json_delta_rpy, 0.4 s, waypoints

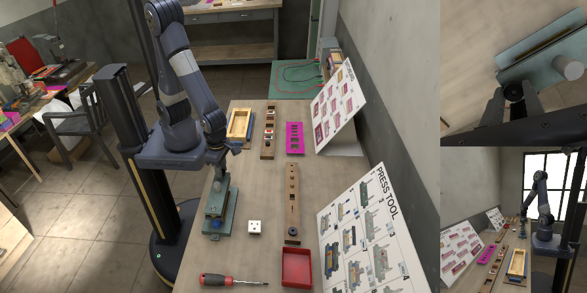R 267 -184 972, 0 0 -100, -23 -97 0, 29. Base. Camera 481 -894 1680, -22 75 -62, 98 18 -12

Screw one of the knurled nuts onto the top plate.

{"arm": {"position": {"x": -0.7, "y": 0.3, "z": -0.1}, "rotation": {"roll": 0.0, "pitch": 0.0, "yaw": -16.3}, "grip": 0.40}, "base": {"forward": 0.0, "left": 0.3, "turn_left": 0.0}}
